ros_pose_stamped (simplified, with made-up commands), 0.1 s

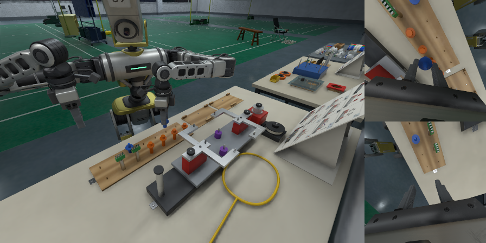R 330 -269 243, 0 1 -100, 100 9 0, 50. L 331 28 151, 0 0 -100, -84 54 0, 34. Base. Camera 879 -180 559, -72 38 -58, 47 88 1
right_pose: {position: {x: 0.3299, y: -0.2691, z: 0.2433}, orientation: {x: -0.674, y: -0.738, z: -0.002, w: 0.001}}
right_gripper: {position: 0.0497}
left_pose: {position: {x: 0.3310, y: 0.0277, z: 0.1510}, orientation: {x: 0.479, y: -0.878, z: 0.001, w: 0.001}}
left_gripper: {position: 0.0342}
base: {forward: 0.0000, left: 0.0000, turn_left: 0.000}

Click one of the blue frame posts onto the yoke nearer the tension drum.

right_pose: {position: {x: 0.3299, y: -0.2690, z: 0.2434}, orientation: {x: -0.674, y: -0.738, z: -0.002, w: 0.001}}
left_pose: {position: {x: 0.3513, y: 0.0759, z: 0.1610}, orientation: {x: 0.536, y: -0.844, z: -0.001, w: -0.003}}
left_gripper: {position: 0.0001}
base: {forward: -0.0001, left: 0.0000, turn_left: 0.000}
